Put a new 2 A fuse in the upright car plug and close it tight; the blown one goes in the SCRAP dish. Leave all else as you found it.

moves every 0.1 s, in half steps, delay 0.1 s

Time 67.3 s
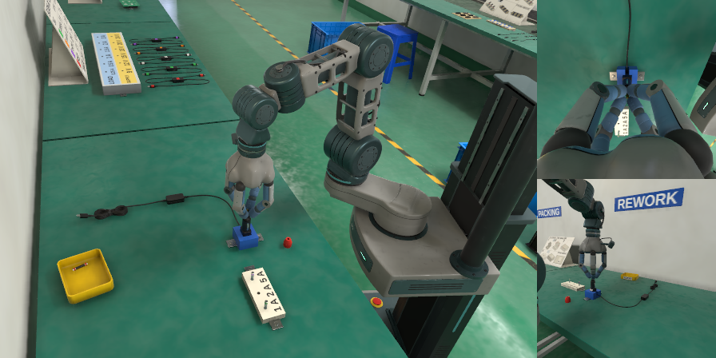C536 R500659440500600500592500461013t500485659i516500658m500517658r485500658e558574479

Ri501500500m500500499
Rm500499500
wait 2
R500486500t500496500i504500500m500503500r496500500
R506472499
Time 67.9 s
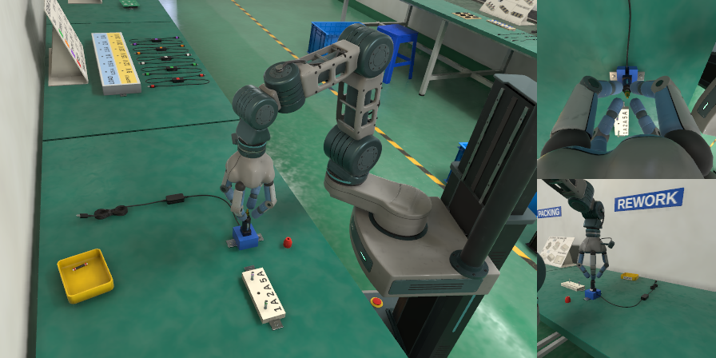C536 R500659440500600500592500461025t500478658i522500657m500522658r478500658e558574479

R533472498t500497500m500503500
R564480497
R587498498
R593518497
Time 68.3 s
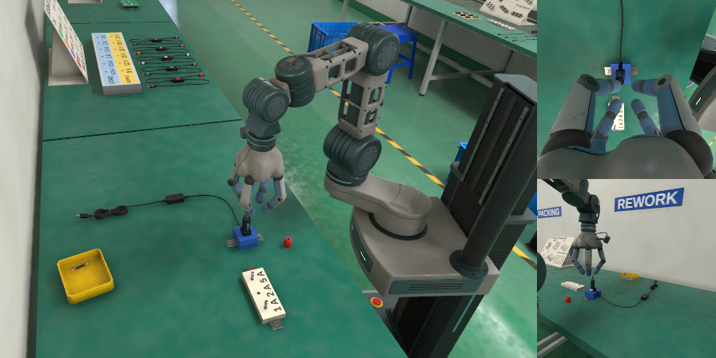C536 R509654440499600500592501461032t500474658i525500657m500525658r475500658e566573485

R585542496
R569560496499500498500
R542566498
R520560501
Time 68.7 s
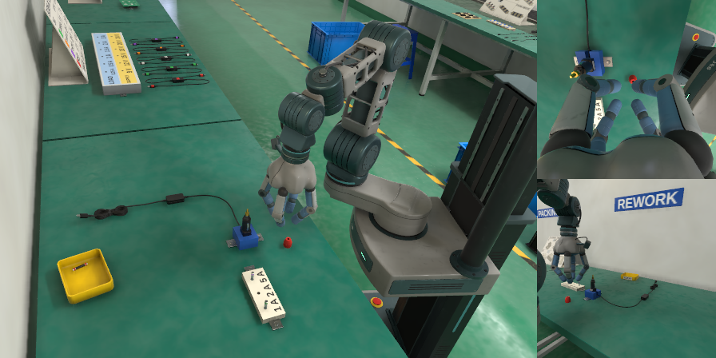C536 R524662439499600500592501461032t500474658i525500657m500525658r474500658e571574490

R506544499
R502530500
R500516502
hold
